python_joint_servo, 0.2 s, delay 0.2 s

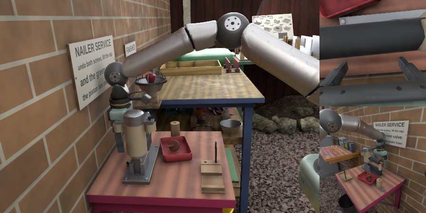R joints 30 53 37 69 -31 69 7, 671 -115 67, -2 0 -100, 0 100 0, 110. Torso joints 384. Camera 429 643 441, 15 -94 -32, -99 -13 -6
arm.servo_j([0.523, 0.926, 0.645, 1.207, -0.541, 1.196, 0.129])
arm.gripper.move(0.110)
torso.move(0.384)

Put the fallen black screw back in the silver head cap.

arm.servo_j([0.520, 0.932, 0.641, 1.216, -0.544, 1.182, 0.134])
